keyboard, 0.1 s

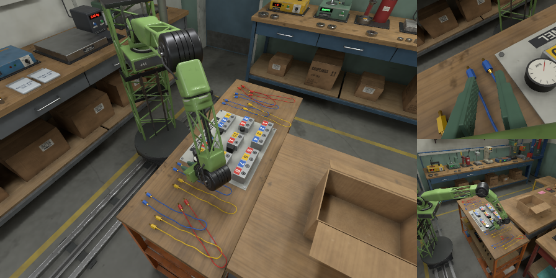R -113 838 617, -57 55 61, 73 0 68, 26. Base. Camera 883, 0 73 68, 100 0 0

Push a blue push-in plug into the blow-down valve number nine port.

> a7 f1 w7 q1 l1 x4
